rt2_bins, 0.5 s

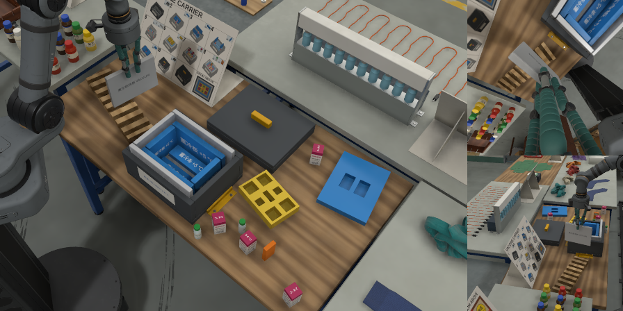R 455 303 291, 0 1 -100, 33 -94 0, 24. Base. Camera 376 -831 1345, 21 55 -81, 94 -33 2

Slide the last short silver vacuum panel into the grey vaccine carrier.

0 165 42 128 128 129 140 218 128 128 128
